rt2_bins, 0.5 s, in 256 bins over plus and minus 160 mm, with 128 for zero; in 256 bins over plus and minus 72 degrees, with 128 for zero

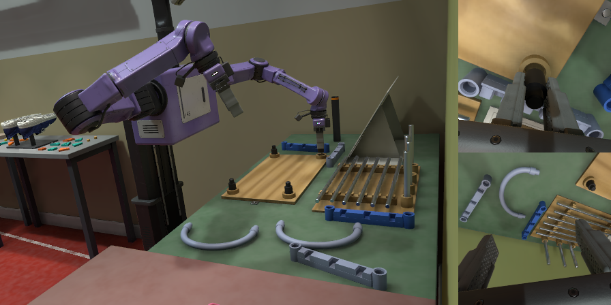R 426 -278 369, 32 23 -92, -56 83 1, 94. L 456 433 59, 0 0 -100, -25 97 0, 25. Base. Camera 909 -1212 543, -46 84 -27, 89 45 -12

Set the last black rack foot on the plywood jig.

0 128 128 128 128 128 128 0 128 128 109 128 128 128 255 128 128 128
